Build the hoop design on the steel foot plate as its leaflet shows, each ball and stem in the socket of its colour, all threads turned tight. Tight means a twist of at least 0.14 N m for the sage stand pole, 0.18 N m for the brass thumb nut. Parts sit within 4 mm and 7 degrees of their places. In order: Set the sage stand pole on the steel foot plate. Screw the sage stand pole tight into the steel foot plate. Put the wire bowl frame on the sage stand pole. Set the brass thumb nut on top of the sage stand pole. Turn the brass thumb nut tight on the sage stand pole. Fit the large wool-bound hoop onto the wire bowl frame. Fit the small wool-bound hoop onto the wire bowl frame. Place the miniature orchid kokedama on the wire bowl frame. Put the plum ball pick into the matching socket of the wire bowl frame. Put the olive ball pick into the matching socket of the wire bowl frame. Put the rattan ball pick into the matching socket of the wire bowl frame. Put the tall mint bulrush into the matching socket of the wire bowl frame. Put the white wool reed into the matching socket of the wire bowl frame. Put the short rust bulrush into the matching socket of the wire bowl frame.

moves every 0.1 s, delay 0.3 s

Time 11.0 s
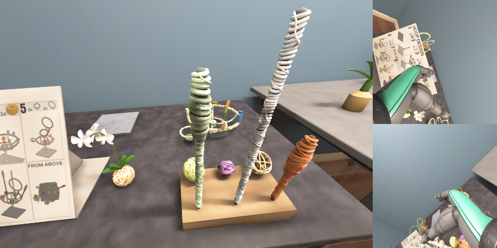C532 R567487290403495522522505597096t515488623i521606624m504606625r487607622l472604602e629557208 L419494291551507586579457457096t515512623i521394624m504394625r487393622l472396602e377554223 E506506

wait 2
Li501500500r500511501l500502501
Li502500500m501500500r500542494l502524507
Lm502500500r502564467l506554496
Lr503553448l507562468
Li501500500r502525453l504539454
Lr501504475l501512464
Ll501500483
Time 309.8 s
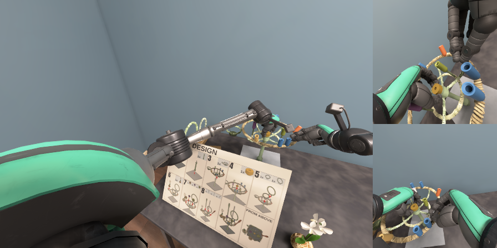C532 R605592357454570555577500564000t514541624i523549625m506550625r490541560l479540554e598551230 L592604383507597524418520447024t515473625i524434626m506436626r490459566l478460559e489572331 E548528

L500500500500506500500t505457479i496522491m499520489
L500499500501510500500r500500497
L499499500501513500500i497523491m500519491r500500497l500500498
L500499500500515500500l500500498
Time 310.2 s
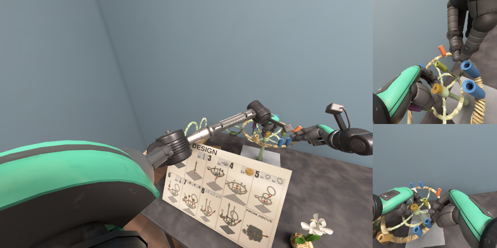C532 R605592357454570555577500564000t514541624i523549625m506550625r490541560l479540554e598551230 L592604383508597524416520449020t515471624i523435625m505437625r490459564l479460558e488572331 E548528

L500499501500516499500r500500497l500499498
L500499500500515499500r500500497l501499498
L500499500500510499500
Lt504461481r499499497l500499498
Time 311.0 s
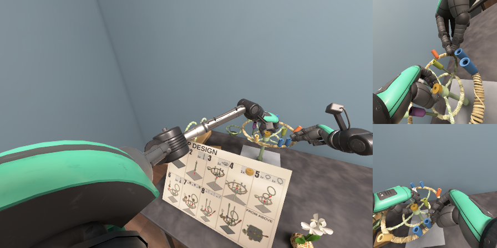C532 R605592357454570555577500564000t514541624i523549625m506550625r490541560l479540554e598551230 L592604383515597520405520478019t515470624i522435626m505438625r490459558l479459553e486570332 E548528

L500499499500515500500t503465485i496519493m497517492r500498499l500499499
L500499499500518499500t504466485
L500499500500519499500i497519493
L500499500500520500500m499516492
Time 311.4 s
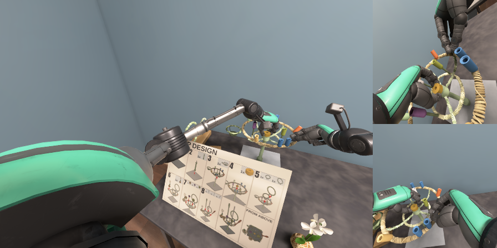C532 R605592357454570555577500564000t514541624i523549625m506550625r490541560l479540554e598551230 L592604383517597519403519485019t515471624i524435625m508437625r490458556l478458551e487570332 E548528

L500499499500518500500
L500499499500512499500t503467486
hold
Lt502466485m501515493
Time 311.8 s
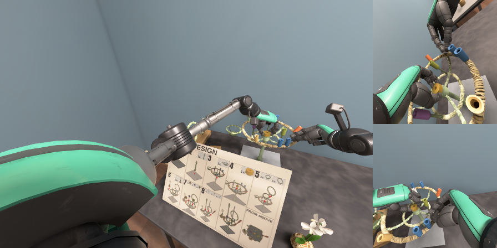C532 R605592357454570555577500564000t514541624i523549625m506550625r490541560l479540554e598551230 L592604383521597513403519512019t516471624i524435626m505438625r490457556l478458551e492567332 E548528

hold
Lt501474490i498515495m500511495
L500499498500497500500t500491498i499505499m499504499
L500499498500494500500t500501500i500499500m499500500
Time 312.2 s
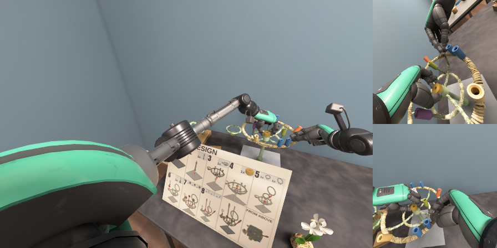C532 R605592357454570555577500564000t514541624i523549625m506550625r490541560l479540554e598551230 L592604383522597512404520519019t516471624i524435626m505438625r490457556l478458551e495565331 E548528

L500499498500493500500t500501500i500498500m500499500
L500500499501493500500t501501500i500498500m500498500e489503503
L500500499501489500500t501501500i500497500m500498500
L500499499500484500500t501504500i500495500m500495500r500501501l500501501
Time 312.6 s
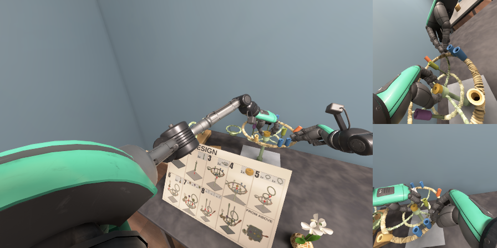C532 R605592357454570555577500564000t514541624i523549625m506550625r490541560l479540554e598551230 L592604383522597513403520513023t516473624i524434626m505437626r490457556l478458551e494566331 E548528

L500500499500482500500i500497500m501495500r500501502
L500500499500482500500t500502500i500499500r500502506l501502505
L500500499500482500500t499500500r500501504l500501503
L500500500500482500500t499499500r500503505l501502506
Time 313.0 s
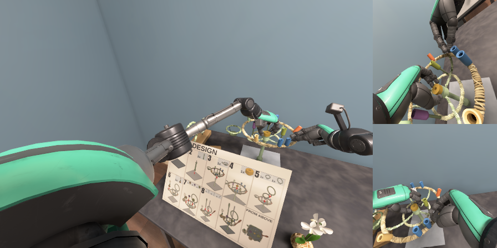C532 R605592357454570555577500564000t514541624i523549625m506550625r490541560l479540554e598551230 L592604383519597517402520495030t516476624i524430626m505433626r490458556l478458551e489568333 E548528

L500500500500483500500r500502504
L501499499500483500500l501501504
L501499499500482500500r500500502
L501499499500482500500r500499501
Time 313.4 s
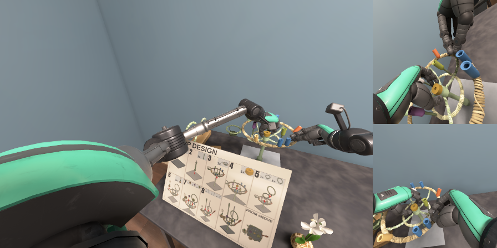C532 R605592357454570555577500564000t514541624i523549625m506550625r490541560l479540554e598551230 L592604383514597521407520470032t515477624i524430626m506430626r490460562l478461556e486569333 E548528

L501500500500482500500r500499501
L501500500500483500500r500499501
L500499499501489500500
hold
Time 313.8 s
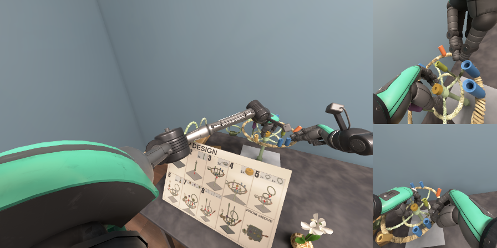C532 R605592357454570555577500564000t514541624i523549625m506550625r490541560l479540554e598551230 L592604383508597524418520447032t515477624i524430626m506430626r490461565l479461559e487570332 E548528

hold
L500500500
Lt500497500i500504500m501504500
L500499500500501500500t500492500i500506500m501506500
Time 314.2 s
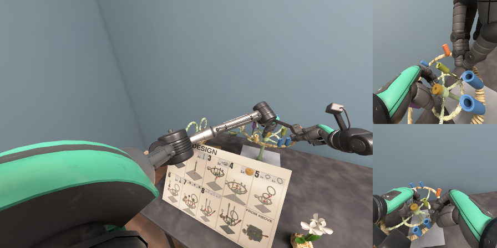C532 R605592357454570555577500564000t514541624i523549625m506550625r490541560l479540554e598551230 L592604383505597526425521437032t515477624i524430626m506430626r490460566l479461559e490571331 E548528

L500499500t500489500i500507499m500506499
L500499500500502500500t500501500i500507500m500506500
Lt500492498i499505499m500504499
L500500500500502500500t502475491i498513496m499512495r500500498l500499498
L500500500500503500500t505459482i497519492m499518491r500500497l501500497
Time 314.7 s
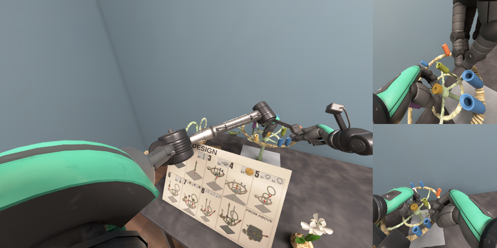C532 R605592357454570555577500564000t514541624i523549625m506550625r490541560l479540554e598551230 L592604383505597525425521437024t515473625i524434626m506435626r490460566l479461559e490571331 E548528

L499499500500506500500t506456478i497522491m499519490
L499499500500510500500t506456478i497523491m499520490r500500497l501500497
L500499500500514500500r500500497
L500499499500516500500t504458479m500519490l500500498
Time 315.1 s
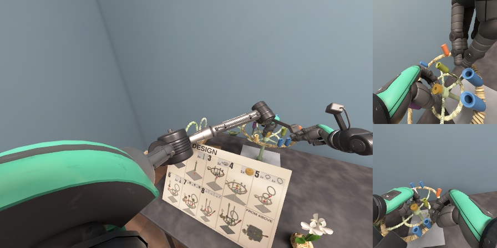C532 R605592357454570555577500564000t514541624i523549625m506550625r490541560l479540554e598551230 L592604383506597525423520440020t515472624i524436626m506438625r490460564l479461558e490571331 E548528

L500499499500517499500t502461481m503514492r500500497l500500498e493494505
L501499499500518499500t501464484i494522491m502512493l500500498
L501500497500518500500t499467486i494519492m498511494r500499497l500499498
L501499497500516500500t498469488i495518493m498510495l500499498
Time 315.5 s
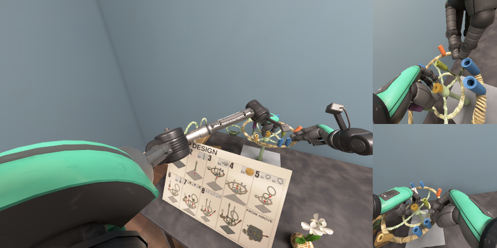C532 R605592357454570555577500564000t514541624i523549625m506550625r490541560l479540554e598551230 L592604383509597524413520455018t517471624i526435626m504441624r490460561l479461555e487570332 E548528

L501499497500511499500t497471489i497520493m500509496
Lt496470488i497522493r499499499l500499499
Lt496469487i497522492m501510495
Lt495468487i497523492r499499499l500499499
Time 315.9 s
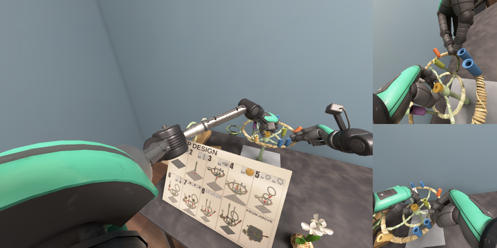C532 R605592357454570555577500564000t514541624i523549625m506550625r490541560l479540554e598551230 L592604383515597520405519476018t520470624i524434626m505441624r491459558l479460552e486568333 E548528

L502499497500502500500r500498499
L501499497500509500500t495468486
L501499497500516500500t494468486i498523491
L501499497500519499500
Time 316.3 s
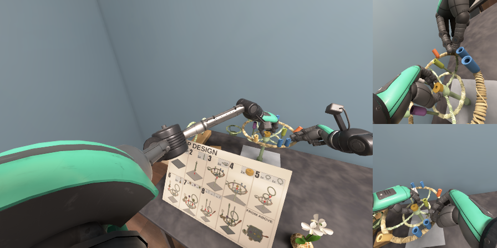C532 R605592357454570555577500564000t514541624i523549625m506550625r490541560l479540554e598551230 L592604383516597520404520480018t520470624i523433626m506440625r490458556l478459551e486568333 E548528

L501499496500519499500
L501499496500513499500t493468486
hold
hold
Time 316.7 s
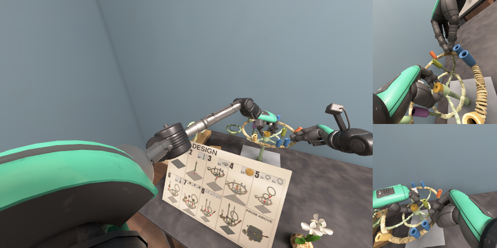C532 R605592357454570555577500564000t514541624i523549625m506550625r490541560l479540554e598551230 L591604384520597516402520500018t520470624i525433626m506441625r490457556l478459551e488567333 E548528

Lt492468486
L501499495500501500500
R502496497 L501499495500497500500
R505492495 L501499495500492500500t491468486
R509488493 L501499495500489500500
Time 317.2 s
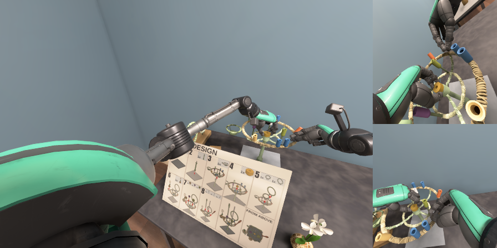C532 R605592357454570555577500564000t514541624i523549625m506550625r490541560l479540554e598551230 L592604384521597515402521506018t519470624i525433626m506441625r490457556l478459551e490566332 E548528

R510486492 L501499495500489500500
R511486492 L501499496500489500500t496469487i495522492m500510495
R510487493 L502499496500489500500
R509489494 L502499496500488500500
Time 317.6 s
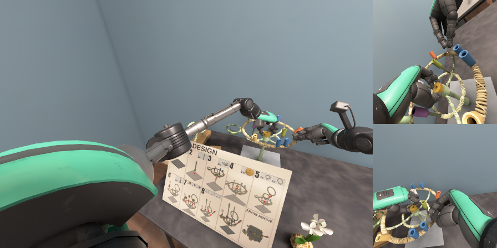C532 R607590355454570555577500564000t514541624i523549625m506550625r490541560l479540554e599550228 L592604384519597517402520495018t515470624i526434626m506440625r490457556l478459551e488567333 E548528

R506491496 L501499497500488500500t501470488m500512495
R504494497 L501499498500488500500
L500498498501489500500t504470488i497519493
R501498498 L500498498501493500500t506470489m500512495e499498501
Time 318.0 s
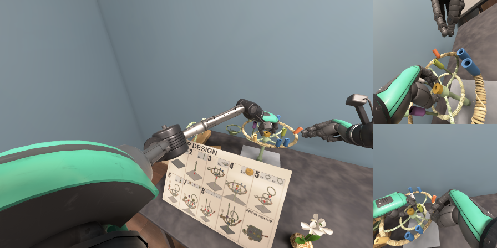C532 R611585353454569555577500564000t514541624i523549625m506550625r490541560l479540554e601548226 L592604383516597520405520478018t510470624i524436626m506439625r490457556l478459551e486568333 E548528

L500498499500497500500
Lt508472489i496517493m499511495
Lt508472490
Lt508474491i496516494m499510496
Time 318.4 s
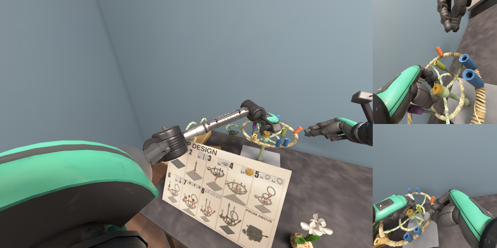C532 R612583352454570555577500564000t514541624i523549625m506550625r490541560l479540554e601548225 L592604383513597523409521464017t508470623i525437625m507438625r490457556l478459551e485569333 E548528

Lt509474491
L499498498t510473490
R499499499
hold
Lt511473490
hold
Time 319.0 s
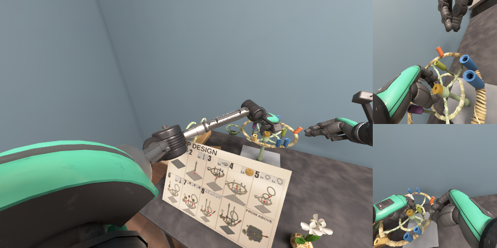C532 R613583352454570555577500564000t514541624i523549625m506550625r490541560l479540554e602548225 L592604383513597522409521464018t509470624i525437625m506438625r490457556l478459551e485568333 E548528

hold
L500498498500494500500t512473490i496517493m500511495
L500498498500489500500
L500498497500486500500t513473490
L500498497500486500500t514472489
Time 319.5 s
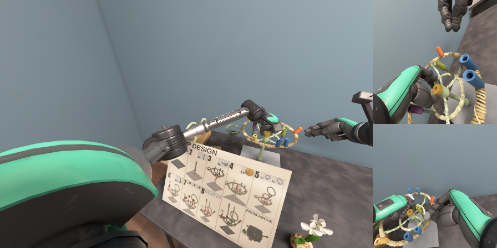C532 R612583352454570555577500564000t514541624i523549625m506550625r490541560l479540554e602548225 L592604383513597522409521463018t509470624i525437625m506438625r490457556l478459551e485568333 E548528

L500498497500486500500t516472489i496517493
L500497498500486500500t517471489m499512495
L500497498500491500500
L500498497500496500500t517469488i497519493
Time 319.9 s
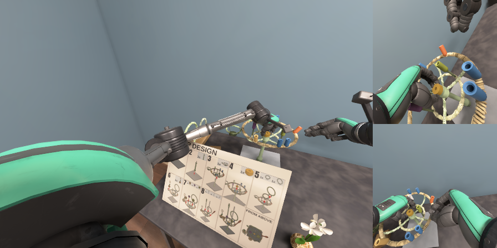C532 R612583352454570555577500564000t514541624i523549625m506550625r490541560l479540554e601548225 L592604383508597524418521447017t508470624i524437625m507438625r490457556l478459551e487569332 E548528

L500498497
hold
R500499499
Lt509470488
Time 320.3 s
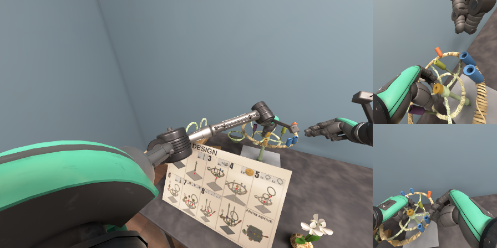C532 R613583352454570555577500564000t514541624i523549625m506550625r490541560l479540554e602548225 L592604383506597525424520439018t513471624i523435626m506439625r490457556l478459551e489570331 E548528

Lt506471488m500508496
hold
L503499496500504500500
L503499496500508500500
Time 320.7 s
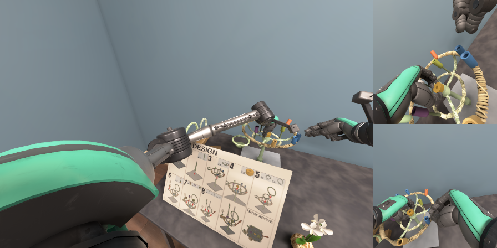C532 R613583352454570555577500564000t514541624i523549625m506550625r490541560l479540554e602548225 L591604383505597525424520438018t518471624i523434626m506440625r490457556l478459551e489570331 E548528

L502499496500510499500
L502499496500511499500
L503498496500511499500t504471488
L503498496500510499500
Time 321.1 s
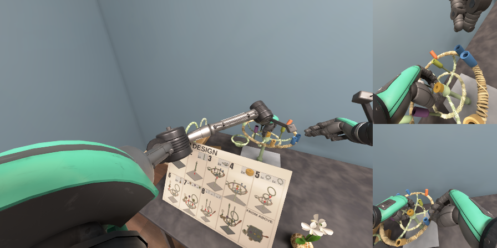C532 R613583352454570555577500564000t514541624i523549625m506550625r490541560l479540554e602548225 L591604383506597525420519443018t518471624i523434626m507440625r490457556l478459551e489569332 E548528

L502498496500510499500
L502499495500511499500
L502498495500511499500
L502498495500510499500
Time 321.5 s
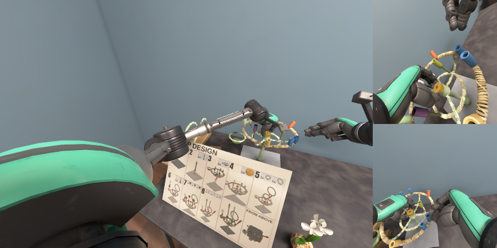C532 R613583352454570555577500564000t514541624i523549625m506550625r490541560l479540554e602548225 L591604383510597523413519455018t518470624i523434626m507440625r490457556l478459551e487569332 E548528

L502498495500507499500t503471488i498523491
hold
hold
Lt501471488
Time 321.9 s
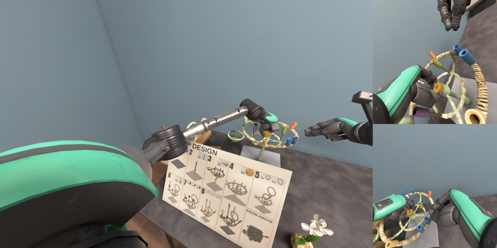C532 R613583352454570555577500564000t514541624i523549625m506550625r490541560l479540554e602548225 L591604383513597522407520468018t518470624i522434626m507440625r490457556l478459551e485568333 E548528

L500499498500500500500
hold
hold
hold
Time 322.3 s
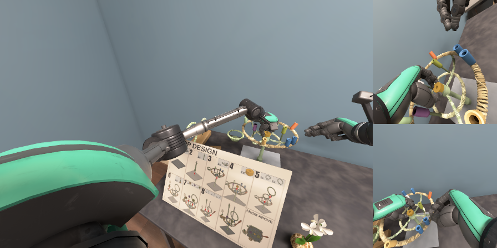C532 R613583352454570555577500564000t514541624i523549625m506550625r490541560l479540554e602548225 L591604383513597522407520468018t518470624i523434626m507440625r490457556l478459551e485568333 E548528

L500499499500500500500
Lt500471488
hold
hold
L500499500500500500500
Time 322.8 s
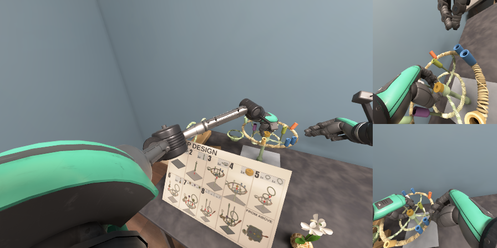C532 R613583352454570555577500564000t514541624i523549625m506550625r490541560l479540554e602548225 L591604384512597522407519468018t518470624i523434626m507440625r490457556l478459551e486568333 E548528

hold
Lt499471489m499507497
hold
Lt499475491i498520493m500506498
Lt499489497i499509498m500503499
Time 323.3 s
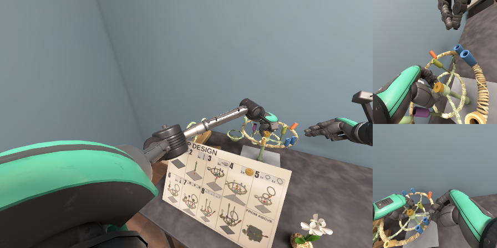C531 R613583352454570555577500564000t514541624i523549625m506550625r490541560l479540554e602548225 L591604384512597521407519467018t518470624i523434626m507440625r490457556l478459551e486568333 E548528

Lt501500500i500499500m501500500
Lt501501500m500499500
Lt500501500i500498500m500498500
Lt500502500i500498500m500498500
Lt499504499i499496499m500495499
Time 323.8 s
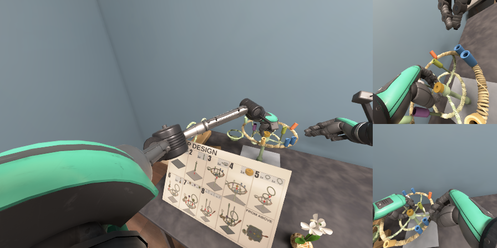C531 R613583352454570555577500564000t514541624i523549625m506550625r490541560l479540554e602548225 L591604384512597522407519467021t518472625i523432626m507439625r490457556l478459551e486568333 E548528

Lt498505499i500496499m500492499r500501502l500501501
Lt498503500i500499499m500493500r500502506l500502505
Li501501500r500502505l500501504
Lt499499501r500503505l501501506
Lt499499500i500502500r500502503
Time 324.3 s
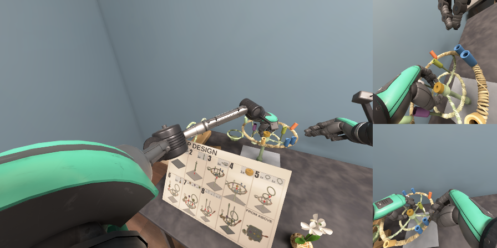C531 R613583352454570555577500564000t514541624i523549625m506550625r490541560l479540554e602548225 L591604384512597522407519467031t517477624i523428626m507433624r490458557l478459551e486568333 E548528

Li500501500r500501503l501501504
Ll500500502
Lr500500502
Lr500499501l500500501
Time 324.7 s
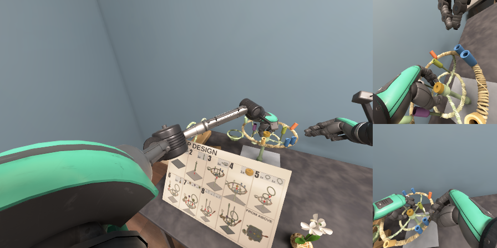C531 R613583352454570555577500564000t514541624i523549625m506550625r490541560l479540554e602548225 L591604384512597522407519468031t516476624i524430625m507430625r490461563l479461558e486568333 E548528

Lr500499501
L500500500500501499500r500499501
L500501500500502499500
hold
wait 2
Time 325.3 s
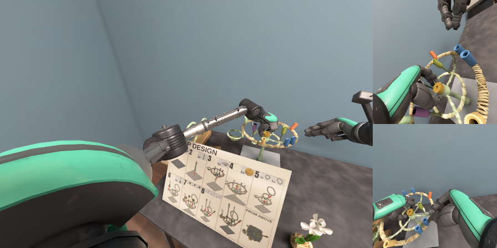C531 R613583352454569555577500564000t514541624i523549625m506550625r490541560l479540554e602548225 L591604384513597521407520468031t515476624i524430626m507430625r490460566l479461560e486568333 E548528

L502499495500497500500
L505498491500495500500
L505498492500494500500
L503499495500494500500
L502499497500496499500
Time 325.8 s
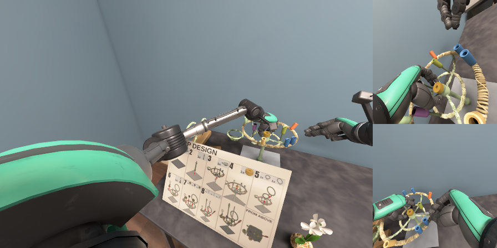C531 R613583352454570555577500564000t514541624i523549625m506550625r490541560l479540554e602548225 L591604383513597522407520468031t515476624i524430626m507430625r490460566l479461560e486569333 E548528

hold
hold
Lt500498500i500503500m500503500
L500500499500501501500t500492500i500509500m500508500
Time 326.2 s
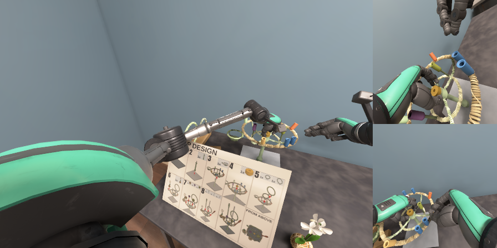C531 R613583352454569555577500564000t514541624i523549625m506550625r490541560l479540554e602548225 L593604381512597523410520461031t515476624i524430626m507430625r490460566l479461560e486569333 E548528

L499500499500502501500t500496500i500502500m500501500
L500500500500502500500t501484496i499506498m499506498r500500498l500500498
L500500501500502500500t503469488i498511495m499513493r500500497l501500497
L500499500500502500500t505460480i497518492m499519490
L501499501500503499500t504462481i498514494r500500497l501499497
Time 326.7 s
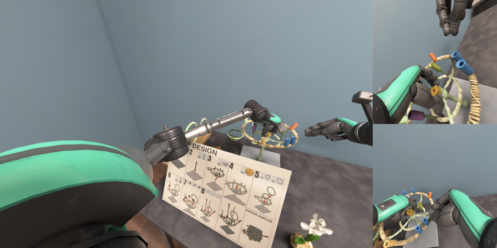C531 R613583352454570555577500564000t514541624i523549625m506550625r490541560l479540554e602548225 L593604381512597522410520462025t515474625i524436626m507433626r490460566l479461560e486569333 E548528

L500498502501505499500t500466483i498514495m499523489r500500497
L499498503501507499500t497471486m499523490l500500498
L500498503500508500500t496472486r500500497l500500498
L499498503500509500500t495471485m500522489l500500498
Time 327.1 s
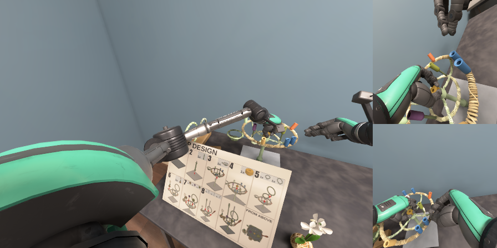C531 R613583352454569555577500564000t514541624i523549625m506550625r490541560l479540554e602548225 L593604381512597521408520465009t521463621i522443622m506434624r490460563l479461557e486569333 E548528

L499498503501509499500
L499498503501506499500t494471485i499509496r500499498l500499498
Lt493472486i500507497m501520489
Lt492474487i500505498m501520490l500499498
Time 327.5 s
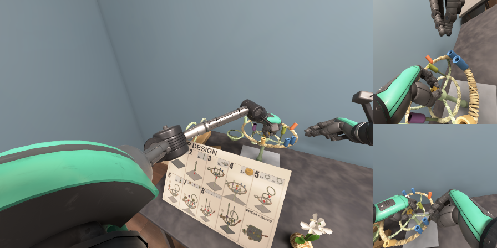C531 R613583352454569555577500564000t514541624i523549625m506550625r490541560l479540554e602548225 L593604380515597520405519476007t522463622i522445622m504436624r490460559l479460554e486569333 E548528

Lt491476488i500504498m499519490r499499499
L500500502500500500500t492478490m496514493r499499499l500499499
L499499503t493476489i499504499m496516493
Li499506499m499519492r500499499
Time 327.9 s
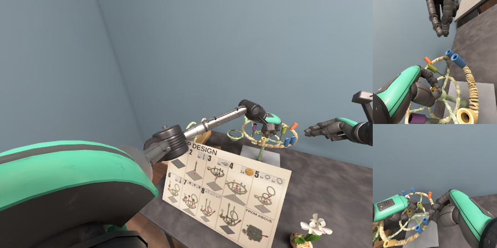C531 R613583352454569555577500564000t514541624i523549625m506550625r490541560l479540554e602548225 L593604380516597519404520481003t521462622i522450621m510438624r491459558l479459552e486569333 E548528

Lt501474487i499507498m499516493
Lt501473487i499508497m499517493r500499499
hold
Lt500473486i498509496m499517492
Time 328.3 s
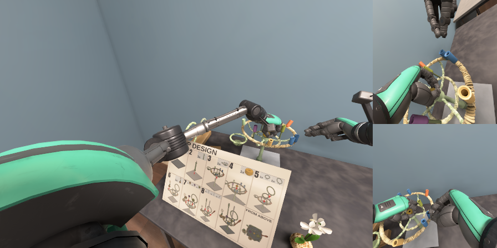C531 R612583352454569555577500564000t514541624i523549625m506550625r490541560l479540554e601548225 L593605379516597518404519482000t518460621i522449621m506439624r490458557l478458551e486569333 E548528

Lm500518492
Lt499477488i499509496m500517493
L496498505501498500500t496490494i501501499m499509496r500501502l501501502
L496497506t494511501i502488502m498496499r500502506l501501503
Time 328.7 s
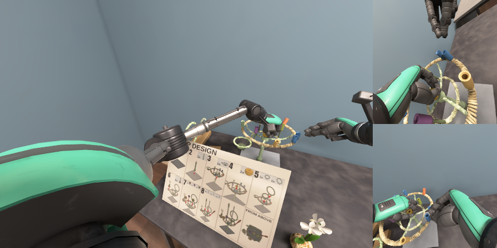C531 R612583352454569555577500564000t514541624i523549625m506550625r490541560l479540554e601548225 L594604379516597518404520482000t521457621i522447623m505440624r490457556l478458551e486569333 E548528

L496498506501498500500t493522503i502481503m499489500l501502507
L496498506501497500500t492525503m500488500l501502506
L496499506501496500500t490524503i500490501m500491501r500500502
L497500504500494500500t491516501i499497500r500500502l500500502
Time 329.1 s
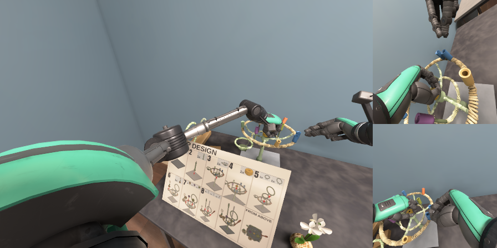C531 R612583352454569555577500564000t514541624i523549625m506550625r490541560l479540554e601548225 L594604380516597519404520481000t522457621i523444623m507440625r490459558l479459552e486569333 E548528

L499500501500493500500t499502500m499500500r500500502l500500502
L500500500500492500500t502495500i500501500r500500502
L500500501500492500500m500501500r500500502
L499500501500492500500
